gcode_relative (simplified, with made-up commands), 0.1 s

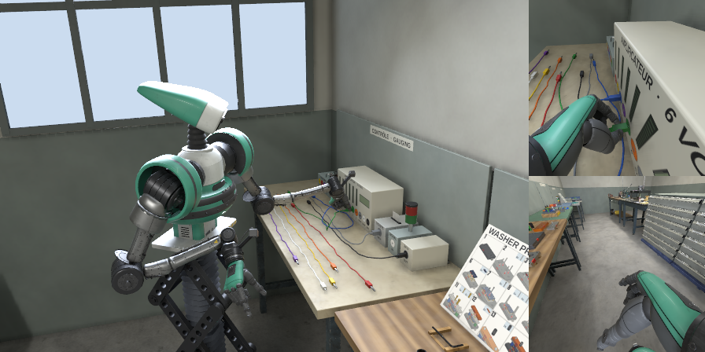R 276 -197 91, 60 0 -80, -1 -100 -1, 72, tips 15 -12 123, 15 106 124, 6 43 74, -10 40 66, -22 39 60. L 378 700 58, 48 32 -82, 67 -74 10, 0, tips 13 -40 122, 15 -62 126, 7 -45 62, -10 -43 56, -22 -42 51. Base. Camera 753 -1244 850, -36 88 -30, 93 37 -5

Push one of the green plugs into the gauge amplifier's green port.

T1 G91 G1 X0.0 Y0.0 Z0.0 A0.0 B0.0 C0.0 S71.5
T2 G91 G1 X0.1 Y-0.2 Z0.9 A-0.2 B-0.2 C0.1 S0.0
T2 M100 (thumb) 0.7 1.6 1.6
T2 M100 (index) 0.8 -0.1 -0.9
